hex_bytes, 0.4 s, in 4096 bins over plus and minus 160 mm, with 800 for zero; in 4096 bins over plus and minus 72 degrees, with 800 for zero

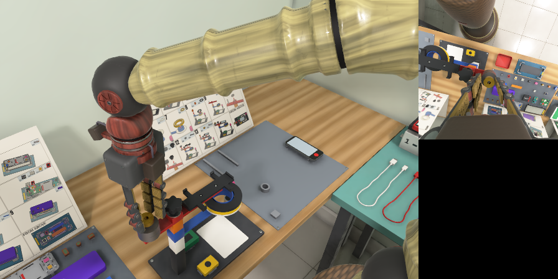R -117 529 416, 0 100 0, -51 0 -86, 35. Base. Camera 795, 0 64 77, 100 0 0

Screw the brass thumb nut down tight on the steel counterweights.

7FF8037F98018037F4DD4800800800
